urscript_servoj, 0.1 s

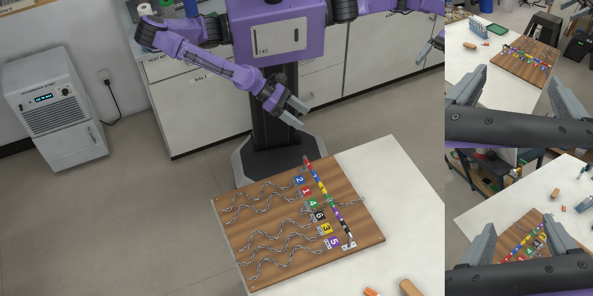R joints 141 41 47 125 76 14 26, 499 -5 360, 50 70 -52, 86 -46 22, 71. L joints 127 122 74 108 111 91 -89, 391 454 364, 57 -74 -35, -80 -60 -1, 94. Torso joints 739. Camera 1527 -239 1571, -62 -2 -78, 13 98 -12
servoj([2.4692, 0.7182, 0.8233, 2.1797, 1.3248, 0.2456, 0.4484]) # right
rq_move(62) # right
servoj([2.2190, 2.1256, 1.2847, 1.8870, 1.9367, 1.5926, -1.5587]) # left
rq_move(0) # left
set_torso([0.739])

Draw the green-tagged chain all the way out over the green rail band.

servoj([2.2763, 0.5476, 0.8868, 2.0330, 1.1468, 0.3290, 0.6375]) # right
rq_move(81) # right
servoj([2.2191, 2.1256, 1.2845, 1.8858, 1.9375, 1.5942, -1.5606]) # left
